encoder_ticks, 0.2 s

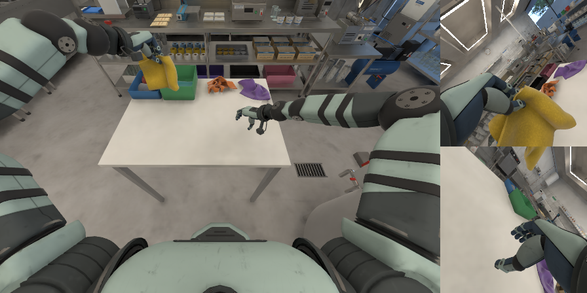R joints 119 29 32 94 -1 -4 -63, 598 -109 904, 15 15 -98, 69 69 21, 59, tips 12 4 104, 18 75 105, 4 76 105, -10 76 102. L joints 126 47 72 81 38 -7 -62, 662 209 1162, 38 -27 -88, -85 28 -45, 2, tips 14 -28 105, 19 -43 106, 3 -42 106, -11 -40 103. Torso joints 691. Base. Head 0 56. Camera 126 1 1412, 56 0 -83, 0 -100 0
3407,2381,2410,3113,2034,2003,1328,59,12,4,104,18,75,105,4,76,105,-10,76,102,3478,2582,2864,2974,2479,1970,1348,2,14,-28,105,19,-43,106,3,-42,106,-11,-40,103,691,0,0,2048,2048,2685

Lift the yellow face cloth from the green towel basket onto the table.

3407,2381,2410,3113,2034,2003,1327,59,12,4,104,18,75,105,4,75,105,-10,77,102,3478,2582,2864,2974,2479,1970,1348,0,15,-53,95,16,-28,99,4,-34,102,-11,-39,102,691,0,0,2048,2048,2686
